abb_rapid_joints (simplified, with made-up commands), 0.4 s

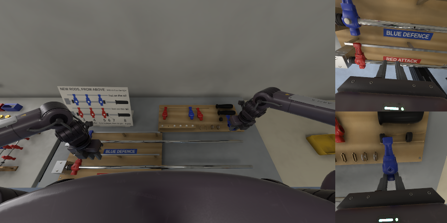R joints 93 68 -123 96 -60 -2 -65, 425 -395 79, 0 0 -100, 5 -100 0, 19. L joints 81 86 -105 128 -81 -7 -49, 252 345 131, -21 0 -98, 0 -100 0, 24. Torso joints 821. Base. Head 0 56. Camera 126 0 712, 56 0 -83, 0 -100 0
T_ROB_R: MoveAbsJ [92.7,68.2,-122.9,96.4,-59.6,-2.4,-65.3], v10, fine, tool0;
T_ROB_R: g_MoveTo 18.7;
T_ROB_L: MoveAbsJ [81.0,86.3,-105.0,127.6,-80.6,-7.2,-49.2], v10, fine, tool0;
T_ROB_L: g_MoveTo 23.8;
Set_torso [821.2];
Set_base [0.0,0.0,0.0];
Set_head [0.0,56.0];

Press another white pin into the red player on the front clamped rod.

T_ROB_R: MoveAbsJ [94.2,81.9,-124.3,96.8,-59.9,-2.8,-76.3], v300, fine, tool0;
T_ROB_R: g_MoveTo 10.7;
T_ROB_L: MoveAbsJ [82.0,66.3,-104.7,125.4,-78.9,-7.1,-31.7], v300, fine, tool0;
Set_torso [822.8];
Set_base [-0.1,0.0,0.0];
Set_head [0.0,55.9];
